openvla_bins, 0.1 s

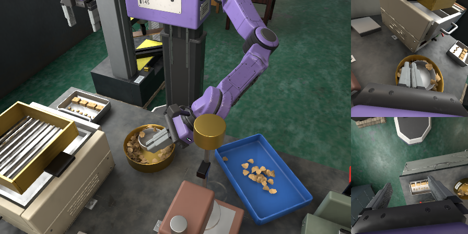R -314 -319 938, 3 71 70, 91 28 -32, 94. L -63 80 755, -78 54 30, -26 -73 63, 6. Camera 668, -3 -71 -70

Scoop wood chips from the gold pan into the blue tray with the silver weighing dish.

128 128 128 128 128 128 255 128 128 128 128 128 128 11
